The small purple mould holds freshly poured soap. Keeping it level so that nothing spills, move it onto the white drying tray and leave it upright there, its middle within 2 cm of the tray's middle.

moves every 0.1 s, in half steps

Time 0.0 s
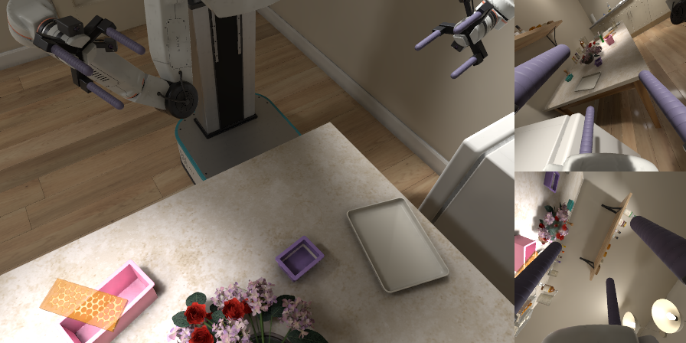C553 R442612385580507440559469575116e447683452 L616638442424507435441534573116e637574557

R498498502 L498498502
hold
Re514496490
R498500502e521492485
R498500500e520494487
R494504497501504496500e520498499
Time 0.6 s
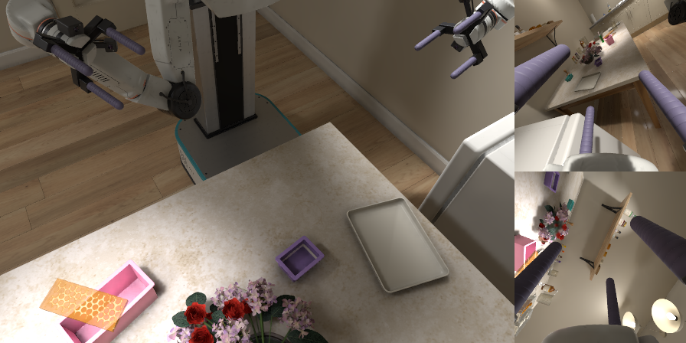C553 R442612385580507440559469574116e449681449 L616639442424507435441534573116e637574557

R487510494502510490500e531502509
R478520488503516482500
R471528481504522476500
R469532477504526474500
R469532477504526474500
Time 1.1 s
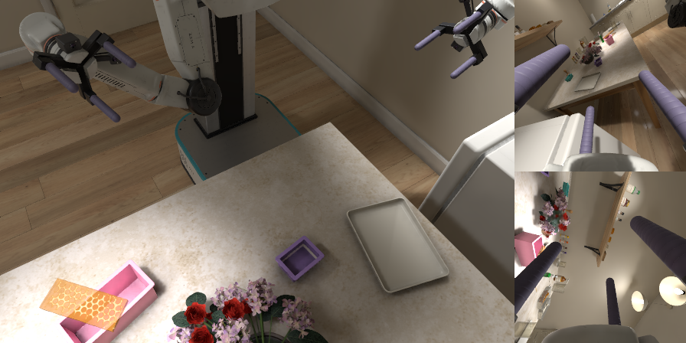C553 R436618381569496427564456563116e466680452 L616638443424507435441534573116e637574557

R469530477504524472500
R469528477504524472500
R470528475504524472500
R472528475505522470500
R473528476505520470500e571442475
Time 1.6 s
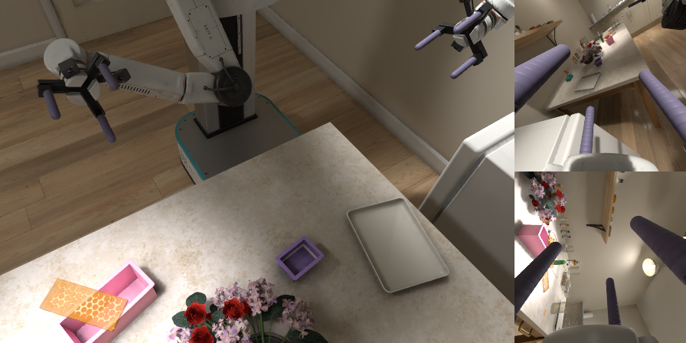C553 R428626374548482414561437547116e487670449 L617639443424507435441534573116e637574558

R477526476505518470500e568430464
R482524475505518470500e564418455
R484522475507516469500e555416458
R490520476509514469500e546416463
R496518477509512469500e541422472
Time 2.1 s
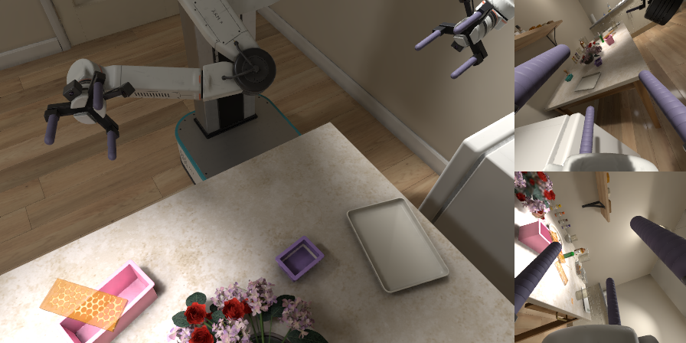C553 R424633367527476407546418534116e503648439 L617639443424507435441534573116e637574558

R503516478511508467500e538426480
R507514479513506468500e534416475
R515512480513506468500e534408479
R523510481515504468500e534414491
R529508484517500470500e528410490
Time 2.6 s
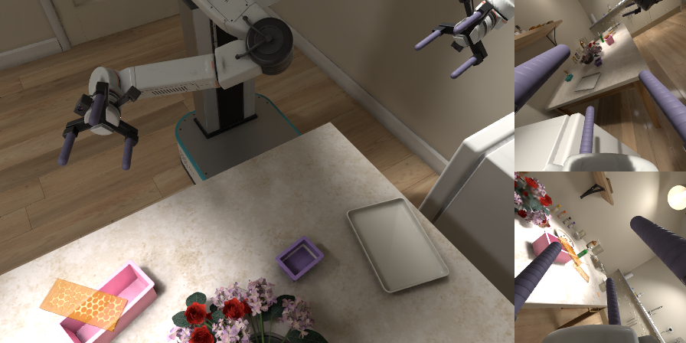C553 R428637361515481403520404522116e513626433 L617639443424507435441534573116e637574558

R530508489517498472500e521402485
R534506491516498474500e512394486
R540504492518496475500e511388492
R546504493520496475500e506388499 Le501502494
R548506493522494475500e501392504
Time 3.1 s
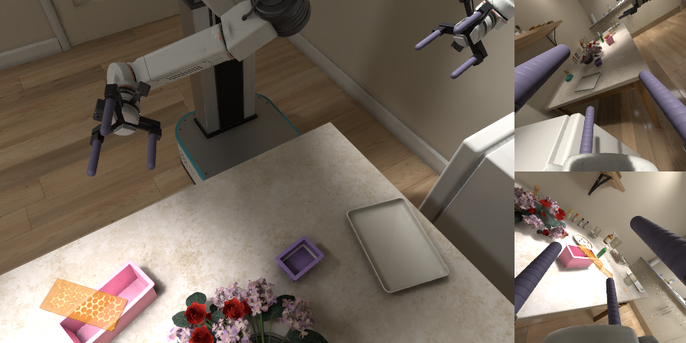C553 R439639358513493401494400506116e516597431 L617638443424507435441534573116e637574558

R550506494522494477500e493392507
R549504496522494479500e486388510
R551506496521494481500e476386510
R553506498521494481500e464386510
R555506499523494483500e459390516
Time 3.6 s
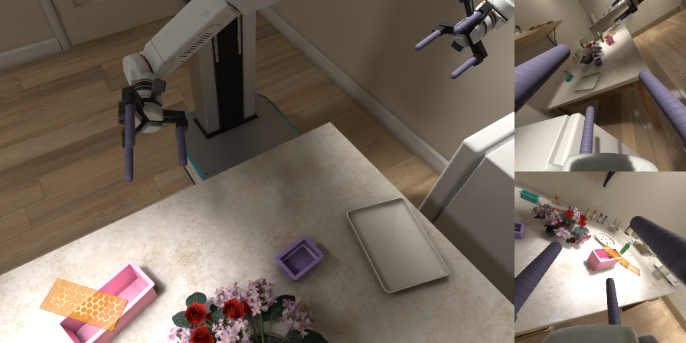C553 R454641357518510402474404486116e511566433 L617639443424507435441534573116e637574558

R557508499523492483500e468406523
R561508498525492484500e475422532
R565510496527494484500e462418533
R569510497527494484500e439410525
R575514498531492485500e418408517
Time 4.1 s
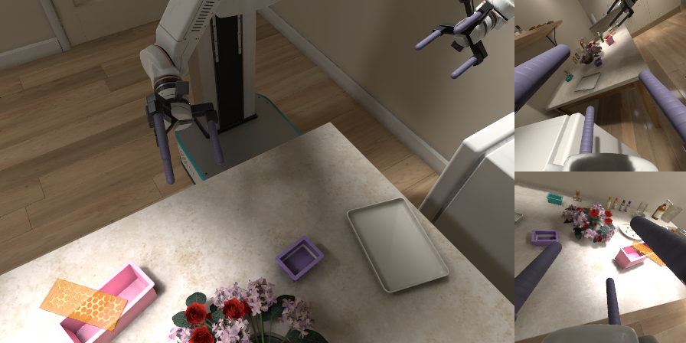C553 R473644356526528408461415463116e500542441 L617639443424507435441534573116e637574558

R582518495534492487500e413418515
R586520491534492489500e433440514
R586522491536492490500
R587526487536494491500
R586530481537494496500
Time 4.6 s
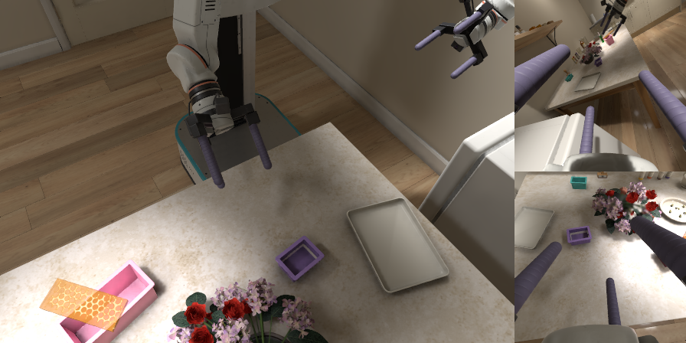C553 R498650354536553423456436437116e483527444 L617639443424507435441534573116e637574558

R583536477536494500500
R578538470536496502500
R570542465534498501500
R563544459532498503500
R552544454529498507500
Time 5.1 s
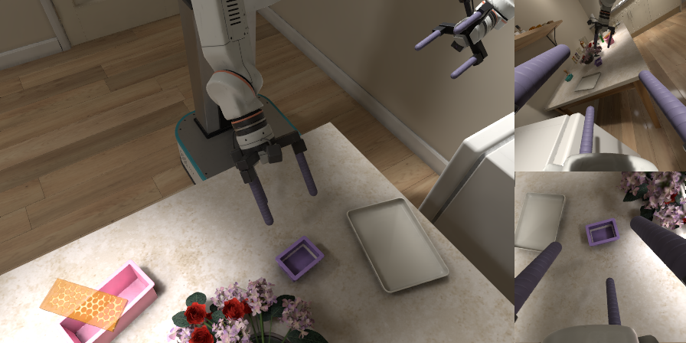C553 R520661344537575445459460418116e471532430 L617639443424507435441534573116e637574558

R543546446527500508500
R535546443523500508500
R525544443521500507500
R514534452515502506500
R505522468510502504500
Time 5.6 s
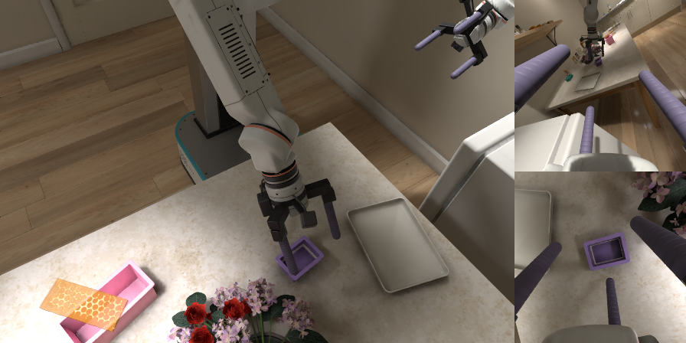C553 R529673328530588462460475412116e463552411 L617639442424507435441534573116e637574558

R503510484504500503500
hold
hold
hold
hold
hold
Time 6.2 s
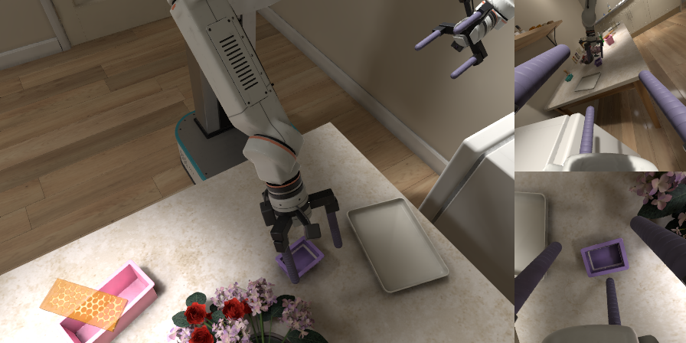C553 R529675326529589463460476411116e463555409 L617639442424507435441534573116e637574558

hold
R498496502
hold
R496498501
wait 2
R503510496
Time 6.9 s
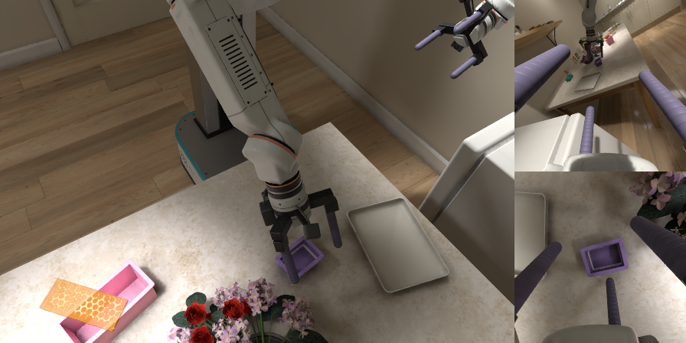C553 R529675326529588463460476411116e463555410 L617639443424507435441534573116e637574558

R507524491502498498500
R510534487
R510536485
R507528491
R505514497
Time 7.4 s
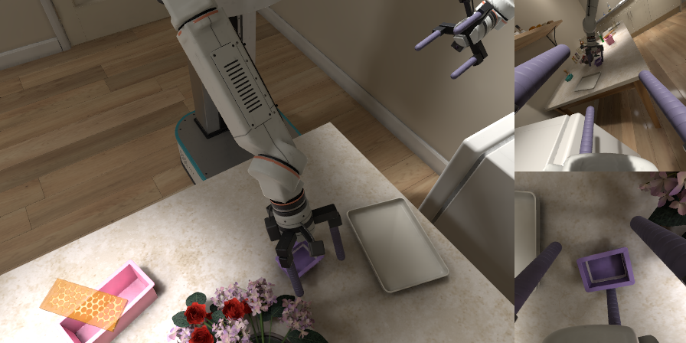C553 R532683323529589465461478411116e465564406 L617639442424507435441534573116e637574558

R500504498
hold
hold
R498498502500500500484
hold
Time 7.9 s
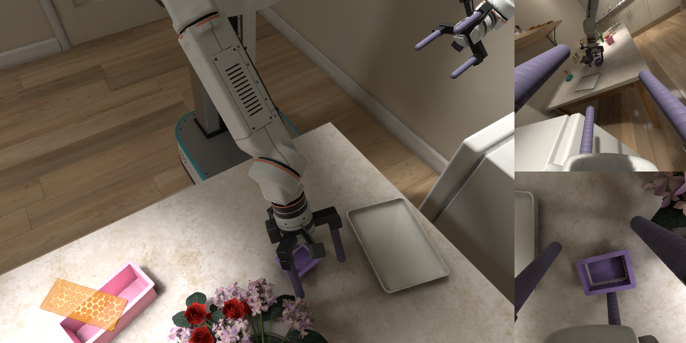C553 R532684323530589465461477411115e465565406 L617639443424507435441534573116e637574558

hold
hold
R498496500500500500497
hold
R498498502
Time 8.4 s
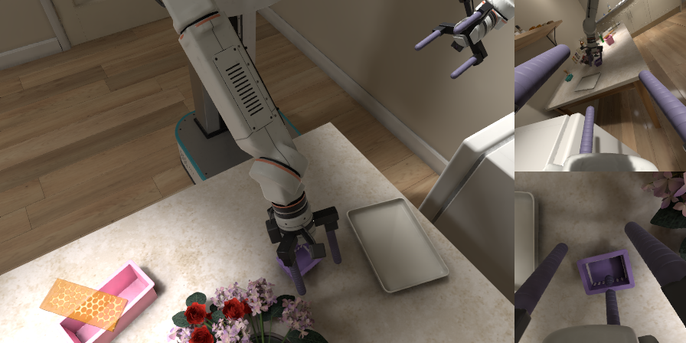C553 R532684323529589465461477411098e465565406 L617639443424507435441534573116e637574558

R498498502498500500496
hold
hold
hold
hold
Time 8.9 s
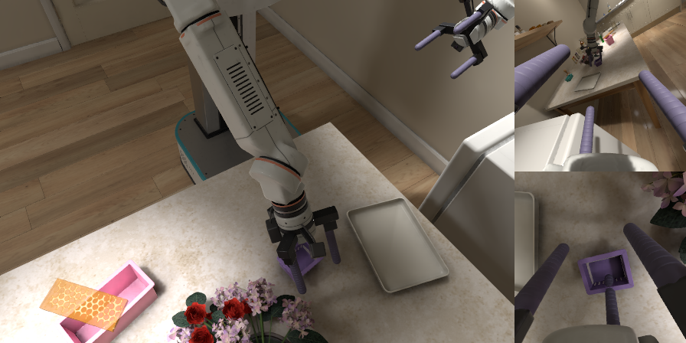C553 R532684323529589464461477411094e466565406 L617639443424507435441534573116e637574558

hold
hold
hold
hold
R498492502
